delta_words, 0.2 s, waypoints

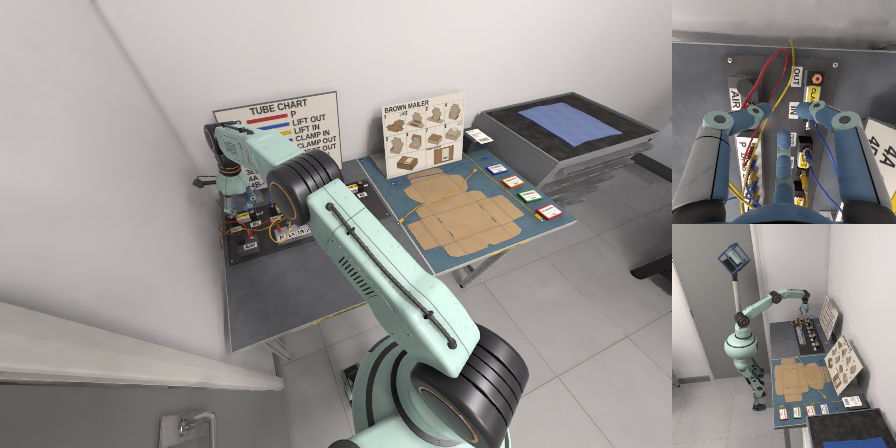R -333 573 498, -18 98 -10, 12 13 99, 33, tips 0 -25 147, 21 12 147, -21 12 146. Base. Head -20 53. Camera 709, 0 80 60, 100 0 0

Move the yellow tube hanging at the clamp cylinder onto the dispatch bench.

R left 4 down 18 near 1 tipnear 1 cw 3 tipleft 1 close 1i500500500m500500500 B500500500
